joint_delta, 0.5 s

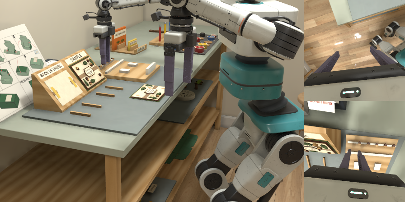R joints 106 42 -117 58 -71 84 41, 580 -388 80, -1 1 -100, -49 -87 0, 27. L joints 120 67 -97 107 -73 106 6, 400 345 206, 0 0 -100, -57 -82 0, 126. Torso joints 286. Base. Camera 671 1548 626, -15 -92 -36, -99 15 2

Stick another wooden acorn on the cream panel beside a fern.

R451460513356505505370500 B500500500
